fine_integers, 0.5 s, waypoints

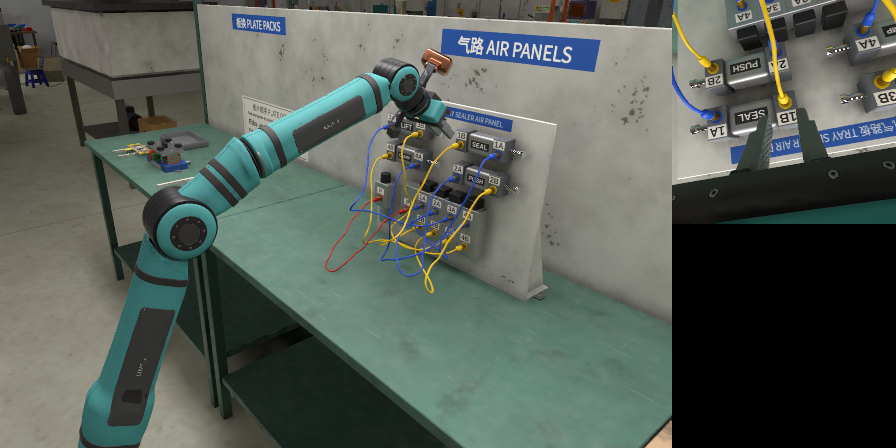R 928 251 1275, 72 28 -63, -37 93 0, 28. Base. Camera 318 -902 1597, 25 88 -41, 96 -28 0
92751,25105,127511,-4245,22195,1972,2752,0,0,0

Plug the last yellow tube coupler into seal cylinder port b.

83174,21294,133880,-4240,22240,1957,2752,8,-1,0
